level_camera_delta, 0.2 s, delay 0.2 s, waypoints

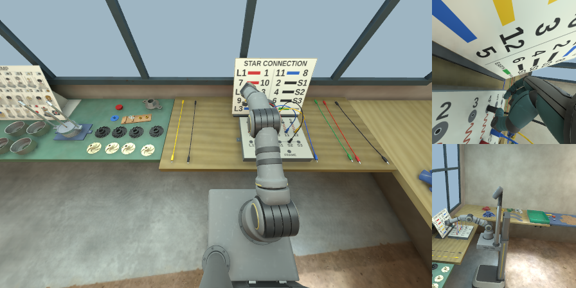R 313 590 567, 44 74 -51, 77 -1 64, 13, tips 14 21 90, 14 58 91, 5 37 62. Base. Head 0 57. Camera 664, 0 84 54, 100 0 0

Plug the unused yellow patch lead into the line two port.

R408499524519459511501t500500500i500500500m500500501 B500500500 E499500
